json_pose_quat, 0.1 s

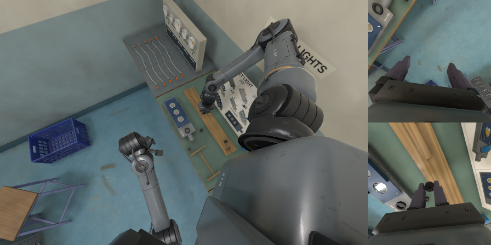R 220 -458 894, -1 0 -100, -82 -57 1, 24. L 388 -53 1056, 0 0 -100, 0 100 0, 94. Base. Camera 183 -50 1724, 15 -31 -94, -91 -42 0
{"right": {"position": [0.220, -0.458, 0.894], "rotation": [0.002, 0.887, -0.462, -0.003], "gripper": 0.024}, "left": {"position": [0.388, -0.053, 1.056], "rotation": [0.000, 0.000, 1.000, 0.000], "gripper": 0.094}, "base": [0.000, 0.000, 0.000]}

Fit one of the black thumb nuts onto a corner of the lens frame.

{"right": {"position": [0.261, -0.465, 0.895], "rotation": [0.005, 0.960, -0.280, 0.001], "gripper": 0.017}}
